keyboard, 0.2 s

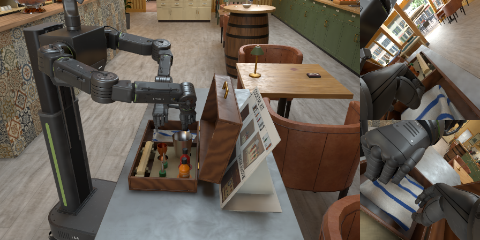R 13 609 1113, -1 99 -15, 8 15 99, 19, tips 12 23 104, 20 55 105, 5 55 105, -8 34 55, -18 33 50. L -101 609 1122, -1 98 -21, 7 21 98, 0, tips 19 -38 67, 14 -41 105, 5 -37 63, -8 -34 56, -19 -32 53. Base. Camera 694, 0 45 89, 100 1 0

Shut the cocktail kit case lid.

R> d2 f9 w10 i2 x1 L> d9 r1 w19 i3 q8 j1 little 0 -1 0
